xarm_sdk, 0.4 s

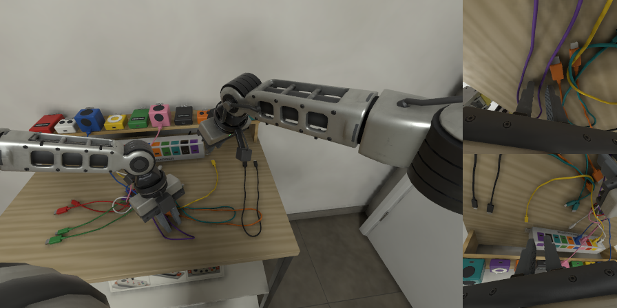R 472 251 161, 22 45 -87, -90 44 0, 15. L 297 290 14, -8 -24 -97, 95 -31 0, 20. Base. Head 25 42. Camera 115 35 504, 67 31 -67, 42 -91 0
right.set_servo_cartesian([472.0, 251.2, 161.2, 179.9, 29.8, -116.3])
right.set_gripper_position(117)
left.set_servo_cartesian([297.1, 290.2, 14.1, -179.9, 14.7, 72.0])
left.set_gripper_position(154)
base.move(0.0, 0.0, 0.0)
head.move(24.9, 42.1)

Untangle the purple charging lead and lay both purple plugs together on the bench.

right.set_servo_cartesian([472.2, 251.3, 161.2, 179.9, 29.8, -116.3])
left.set_servo_cartesian([297.2, 290.2, 13.1, -179.8, 14.7, 72.1])
left.set_gripper_position(0)
base.move(0.0, -0.1, 0.0)
